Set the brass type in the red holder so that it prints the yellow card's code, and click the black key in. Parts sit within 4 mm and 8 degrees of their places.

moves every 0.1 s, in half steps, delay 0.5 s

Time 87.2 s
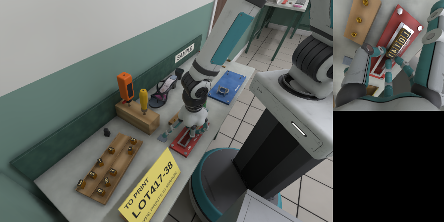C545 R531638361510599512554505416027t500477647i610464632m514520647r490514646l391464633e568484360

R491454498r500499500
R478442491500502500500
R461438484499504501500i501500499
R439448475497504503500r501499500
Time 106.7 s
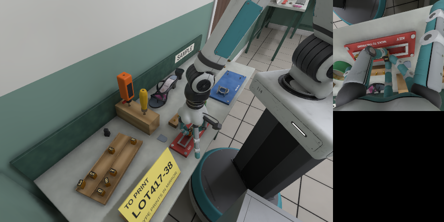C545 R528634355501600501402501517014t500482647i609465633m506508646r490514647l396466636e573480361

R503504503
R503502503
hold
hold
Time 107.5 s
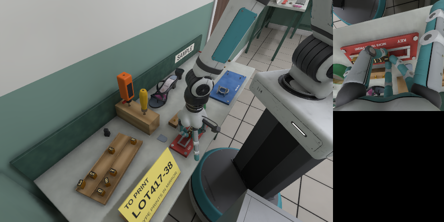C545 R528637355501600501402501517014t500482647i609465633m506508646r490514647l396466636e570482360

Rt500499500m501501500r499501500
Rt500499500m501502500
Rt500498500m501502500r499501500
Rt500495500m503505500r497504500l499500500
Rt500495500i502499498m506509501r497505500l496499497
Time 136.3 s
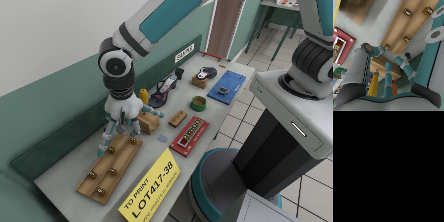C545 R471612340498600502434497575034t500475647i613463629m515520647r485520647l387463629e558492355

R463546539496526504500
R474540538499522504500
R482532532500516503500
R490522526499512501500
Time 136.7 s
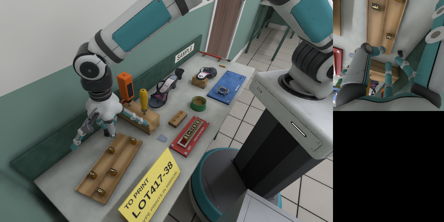C545 R455618343496600500456498590034t500475647i613463629m515520647r485520647l387463629e547504356

R495512517499508501500
R500504508
R502500504
hold
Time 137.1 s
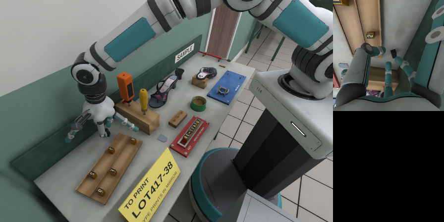C545 R447628351494600499474499597034t500475647i613463629m515520647r485520647l387463629e540514359

hold
hold
R503498500503500500500t500497500m502502500r498502500
R503498500508498500500t500494500m504505500r496505500
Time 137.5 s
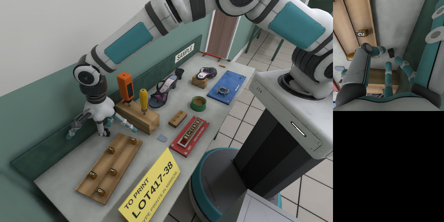C545 R446630354494600499479500598034t500475647i613463629m515520647r485520647l387463629e538517361

R503502497515496498500t500494500
R501506496522494496500
R503516497520496496500
R501524499513498498500
R501530501
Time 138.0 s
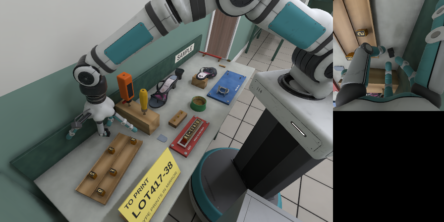C545 R446630355494600501479498598036t500474647i613463629m515521647r485521647l387463629e538517361

R501528501
R503520503
R501508501
hold
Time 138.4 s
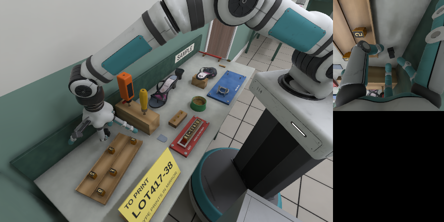C545 R446634354496599514475485596046t500469647i613463629m518525647r482525647l387463629e537520357

hold
hold
Rt500504500m498497500r503496500
Rt500506500m497495500r504495500
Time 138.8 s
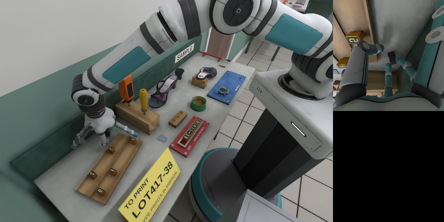C545 R446639354496599515475484596046t500469647i613463629m518525647r482525647l387463629e535524356

Rt500506500m497495500
Rt500506500m496495500r504495500
Rt500501499m499499499r501498499
Rt500503498i497501503m498498498r503497498l502501501
Ri495501504l503501503
Rt500503499i494502505m497498499r503497498l504502504
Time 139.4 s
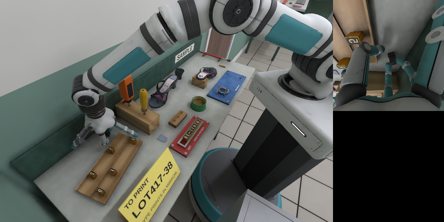C545 R446639354496599515475484596038t500473647i613463629m517522647r484522647l387463629e535524356

Ri494502505l502501502
Rr503498499l502501501
Ri496501503l502500501
Ri496501503l501500501
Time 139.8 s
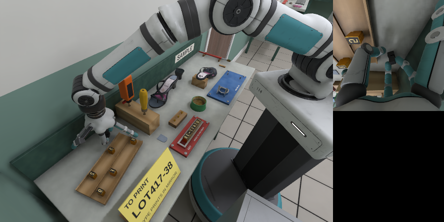C545 R446639354496599515475484596032t500477646i612464630m516519646r485519647l389464631e535524356

Rl505501503
Rl504502503
Rl502501502
Rl501501501
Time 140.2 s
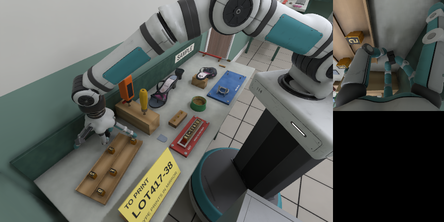C545 R446639354496599515475484596029t500480645i605466635m515518646r485517646l393465635e535524356

hold
Rl500500499
Rl500499500
Rl501500500
hold
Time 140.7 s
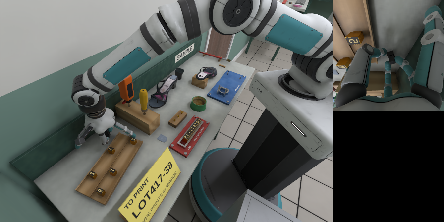C545 R446639354496599515475484596029t500480645i602467638m515518646r486517646l397467637e535524356

hold
hold
hold
hold
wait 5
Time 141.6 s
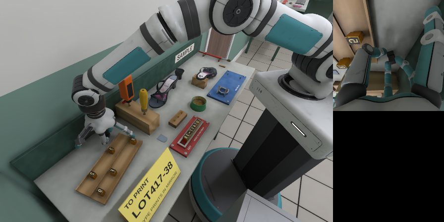C545 R446639354496599515475484596029t500480645i602467638m515518646r486517646l399467638e535524356

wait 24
R501496501
R501492501
R504478501
R508460500
R521446495
R539438489
R559444483
R577462477
R591482474500502500500
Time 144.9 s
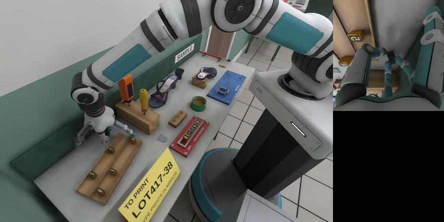C545 R446636354496599515475484596029t500480645i602467638m515518646r486517646l399467638e536523356

R598500472
R595520472499502499500
R591540474
R578552479
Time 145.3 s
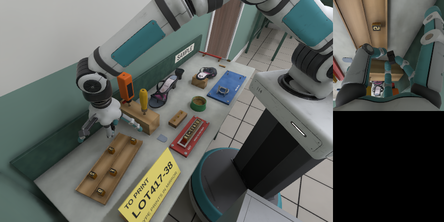C545 R456624351496599515475484596029t500480645i602467638m515518646r486517646l399467638e543510355

R560552484501502499500
R538538491
R520520496
R508506500
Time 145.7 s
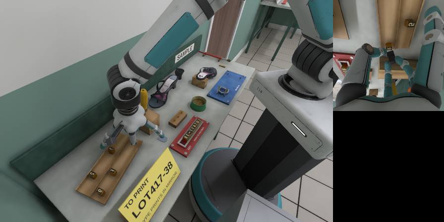C545 R477626344496599515476484596029t500480645i602467638m515518646r486517646l399467638e553497352

hold
R501500501
hold
hold
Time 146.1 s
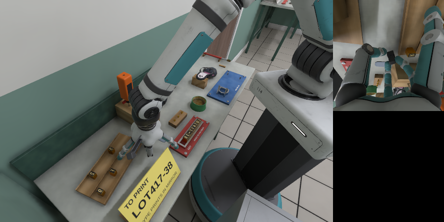C545 R488636341497599516477484596029t500480645i602467638m515518646r486517646l399467638e554497349

hold
hold
hold
R503502503501500501500
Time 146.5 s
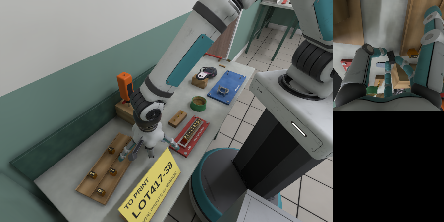C545 R489637341497599516477484596029t500480645i602467638m515518646r486517646l399467638e554497349

R503506503503500503500
R501506501503500503500
R501504501
R501502501501500501500
hold
R501500501
hold
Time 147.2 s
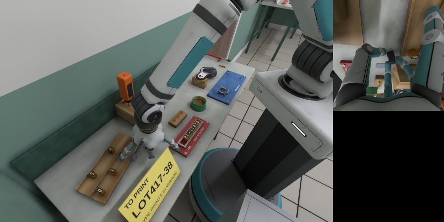C545 R489638341496598517477482596029t500480645i602467638m515518646r486517646l399467638e554497348

hold
hold
Rt500499500i501500500r502500499l498500499
Rt500496501i505499496m499502500r500503500l495498497
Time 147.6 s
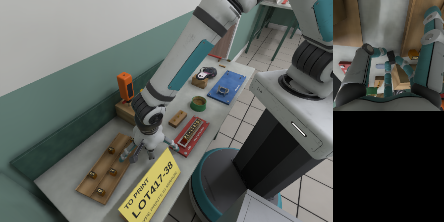C545 R489639341495598518478481596029t500480645i602467638m515518646r486517646l399467638e554498348

Rt500492501i509497493m501505500r498506500l490497493
Rt500492501i509497492m502506500r497506500l491497493
Rr498505501l494498494
hold
R500494503i503499497r500501500l498499498
R500486503l498499498
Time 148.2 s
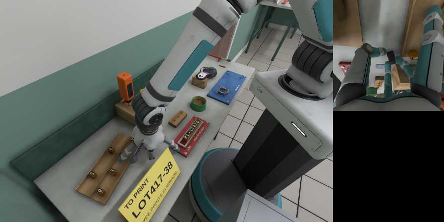C545 R489639341495598518478481596030t500478645i604466637m515518646r485518646l397467637e554498348

R501472501
R503458503500498500500l498500498
R500458508499492499500
R496470513497484497500l499500499
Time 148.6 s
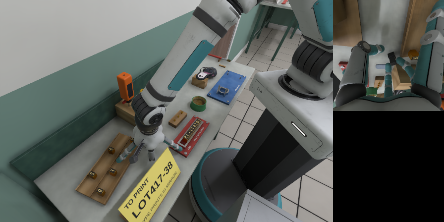C545 R489639341495598518478481596043t500471646i610464632m517524646r483524647l390464632e554498348

R497486519494472495500
R496494523491458492500
R497498521488448492500
R498498517487444494500
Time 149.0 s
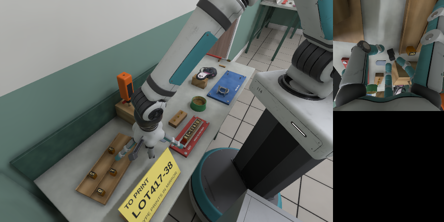C545 R489634341495598518477481595043t500470646i611464630m517524646r483524646l388463630e556495348

R499498513484442494500
R500498508483442495500
R500498506484448497500
R501498501487458496500
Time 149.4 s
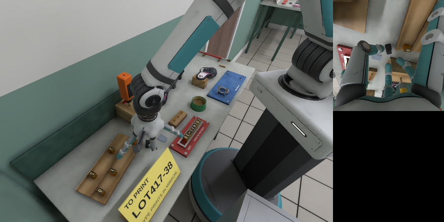C545 R488630344495599513456486589043t500470646i612464630m517524646r483524646l387464629e558492352

R501500501490472499500
R501500501494484500500
hold
R501498501500498500500
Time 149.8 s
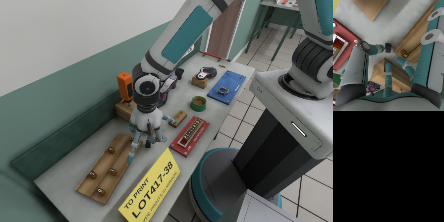C545 R488630346497600499422498563043t500470646i612464630m517524646r483524646l387464629e558492357

hold
hold
R502498504500498500500t500503500i501500499m499498500r502497500
R502498504500494500500t500506500m497495500r504495500
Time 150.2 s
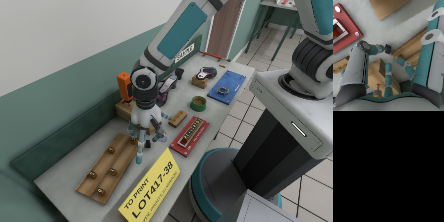C545 R488630346499600492410503543043t500470646i612464630m517524646r483524646l387464629e557492359

R501498501500490500500t500509500m495493500r505492500
R501500501500486500500t500504500i502499498m494492500r503496500
R502504504500486500500t500504500m497496500r503496500
R502510504500488500500r501499500
